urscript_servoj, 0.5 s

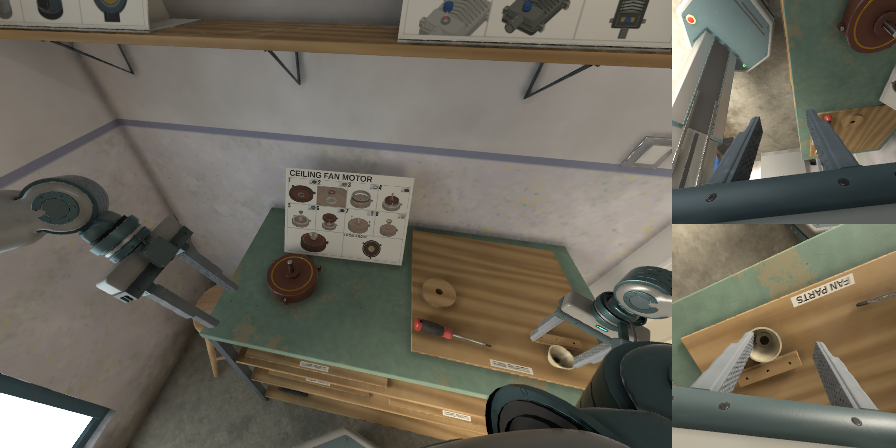R joints 72 114 -113 124 -108 53 -106, 193 -606 940, 0 1 -100, 86 51 1, 80. L joints 90 52 -91 126 -65 65 -50, 413 110 1158, -27 -50 -82, 88 -48 0, 60. Torso joints 861. Base. Camera 131 -25 1589, 68 -21 -70, -29 -96 0
servoj([1.2535, 1.9878, -1.9760, 2.1631, -1.8819, 0.9228, -1.8550]) # right
rq_move(96) # right
servoj([1.5717, 0.9026, -1.5840, 2.2078, -1.1324, 1.1406, -0.8727]) # left
rq_move(136) # left
set_torso([0.861])
set_base([0.000, 0.000, 0.0000])

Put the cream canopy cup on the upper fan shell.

servoj([1.1905, 1.9812, -2.0015, 2.0682, -1.8435, 0.8165, -2.2883]) # right
servoj([1.5712, 0.9024, -1.5846, 2.2076, -1.1335, 1.1404, -0.8729]) # left
set_base([0.000, 0.000, 0.0001])
